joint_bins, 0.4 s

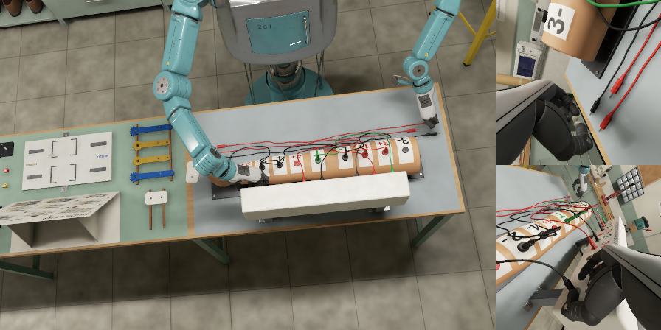R joints 69 25 -56 61 87 -67 -75, 612 -141 212, 31 0 -95, -2 100 0, 12, tips 19 28 106, 18 66 108, 7 44 66. L joints 39 80 -81 109 3 -50 68, 383 493 61, 1 45 -89, -100 2 0, 8, tips 17 -31 106, 18 -63 108, 6 -43 74. Torso joints 390. Base. Camera 1070 14 1808, -32 -10 -94, 8 99 -13

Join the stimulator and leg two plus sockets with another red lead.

116 168 115 224 93 147 229 30 128 128 128 128 127 128 128 128 131 128 128 128 127 128 128 128 20 128 128 128 128 128 128 128 128 128 128 128 128 128
